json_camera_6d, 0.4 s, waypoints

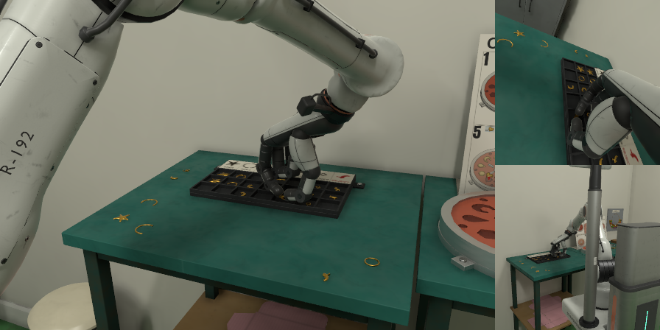R 70 64 803, -4 95 31, -64 -26 73, 0, tips 25 51 155, 26 81 157, 9 63 92, -14 60 82, -31 59 74. Base. Camera 1198, -2 -94 -34
{"arm": {"position": [0.070, 0.064, 0.803], "rotation": [-0.770, 0.169, -0.615, -0.637, -0.257, 0.727], "gripper": 0.000, "thumb": [0.025, 0.051, 0.155], "index": [0.026, 0.081, 0.157], "middle": [0.009, 0.063, 0.092], "ring": [-0.014, 0.060, 0.082], "little": [-0.031, 0.059, 0.074]}, "base": [0.000, 0.000, 0.000]}

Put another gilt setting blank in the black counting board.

{"arm": {"position": [0.069, 0.062, 0.803], "rotation": [-0.770, 0.171, -0.615, -0.637, -0.257, 0.726], "gripper": 0.002, "thumb": [0.025, 0.049, 0.155], "index": [0.026, 0.082, 0.157], "middle": [0.009, 0.064, 0.091], "ring": [-0.014, 0.060, 0.081], "little": [-0.031, 0.060, 0.073]}, "base": [0.000, 0.000, 0.000]}
